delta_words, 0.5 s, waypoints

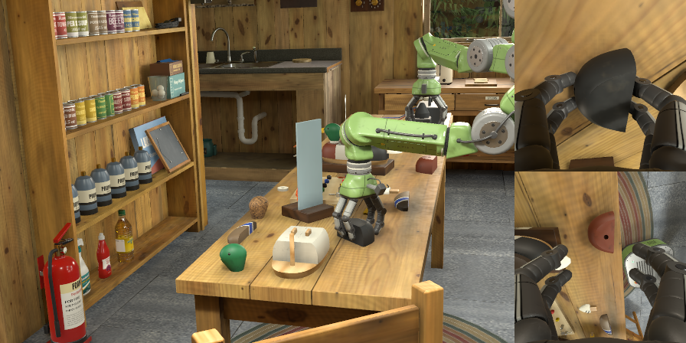R 558 406 2318, 0 100 0, 91 0 -41, 79, tips 19 -48 147, 18 48 147, -18 47 147, -18 -48 147. L 233 553 1635, 0 100 0, -87 0 -50, 56, tips 19 36 147, 18 -36 146, -18 -36 147, -18 36 147. Base. Camera 1375, -1 23 97, 100 4 0

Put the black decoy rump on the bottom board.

R right 0 open 1t500500500i500500500m500500500r500500500 L left 2 up 8 tipaway 0 close 16t500472492i500538487m500536487r500461486 B500500500
